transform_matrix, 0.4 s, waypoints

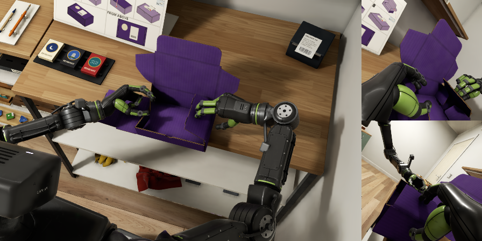R 515 -207 87, -4 57 -82, -5 82 57, 62, tips 15 9 124, 24 86 125, 6 86 125, -10 40 66, -21 39 60. L 501 -19 78, 10 -98 -16, -98 -7 -17, 32, tips 15 -23 124, 24 -70 126, 6 -70 125, -10 -40 66, -21 -39 60. Base. Camera -35 -328 1068, 46 17 -87, 37 -93 1
right matrix: -0.998 -0.054 -0.041 0.515 -0.067 0.817 0.573 -0.207 0.002 0.574 -0.819 0.087; gripper: 0.062; thumb: 0.015 0.009 0.124; index: 0.024 0.086 0.125; middle: 0.006 0.086 0.125; ring: -0.010 0.040 0.066; little: -0.021 0.039 0.060
left matrix: -0.159 -0.982 0.101 0.501 -0.177 -0.072 -0.982 -0.019 0.971 -0.174 -0.162 0.078; gripper: 0.032; thumb: 0.015 -0.023 0.124; index: 0.024 -0.070 0.126; middle: 0.006 -0.070 0.125; ring: -0.010 -0.040 0.066; little: -0.021 -0.039 0.060
base: 0.000 0.000 0.000

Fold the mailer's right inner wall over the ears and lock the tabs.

right matrix: -0.998 -0.065 -0.021 0.515 -0.068 0.951 0.301 -0.199 0.001 0.301 -0.954 0.071; gripper: 0.045; thumb: 0.015 0.024 0.123; index: 0.023 0.077 0.125; middle: 0.006 0.079 0.125; ring: -0.010 0.040 0.064; little: -0.021 0.039 0.058
left matrix: -0.147 -0.984 0.101 0.499 -0.193 -0.071 -0.979 -0.017 0.970 -0.164 -0.180 0.062; gripper: 0.030; thumb: 0.013 -0.026 0.124; index: 0.023 -0.066 0.125; middle: 0.006 -0.067 0.124; ring: -0.010 -0.040 0.064; little: -0.021 -0.039 0.058
